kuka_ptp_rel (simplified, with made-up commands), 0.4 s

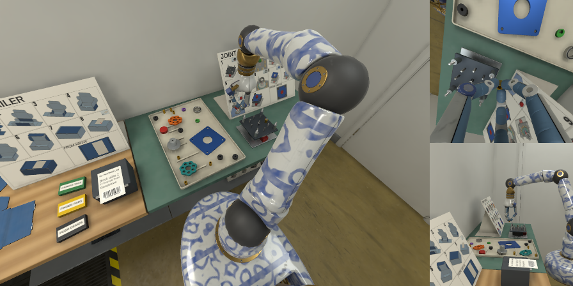R joints -105 -29 -118 92 -26 75 -1, 455 -227 141, 0 0 -100, 99 -13 0, 7, tips 0 -13 147, 7 4 146, -12 7 146. Torso joints 447. Base. Camera 6 118 613, 54 -27 -80, -45 -89 0

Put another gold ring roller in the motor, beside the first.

PTP_REL {A1 4.55, A2 -0.10, A3 -6.14, A4 -2.69, A5 1.45, A6 -0.72, A7 5.44}
GRIP(0.0)
